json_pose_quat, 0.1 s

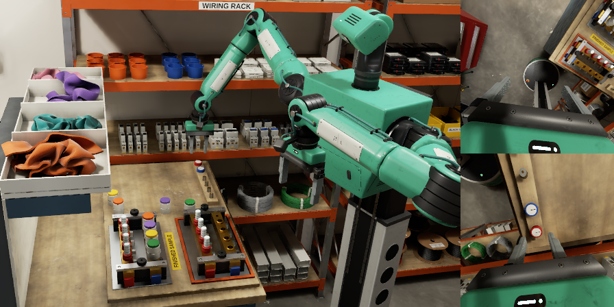R 186 -690 105, 2 0 -100, 93 -36 1, 46. L 399 140 395, 0 0 -100, 0 -100 0, 110. Base. Camera 1224 999 1039, -52 -74 -43, -83 55 6
{"right": {"position": [0.186, -0.690, 0.105], "rotation": [0.004, 0.826, 0.564, 0.006], "gripper": 0.046}, "left": {"position": [0.399, 0.140, 0.395], "rotation": [0.000, -1.000, 0.000, 0.001], "gripper": 0.110}, "base": [0.000, 0.000, 0.000]}

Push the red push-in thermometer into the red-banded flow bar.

{"right": {"position": [0.184, -0.694, 0.102], "rotation": [0.003, 0.821, 0.571, 0.004]}, "left": {"position": [0.400, 0.140, 0.395]}}
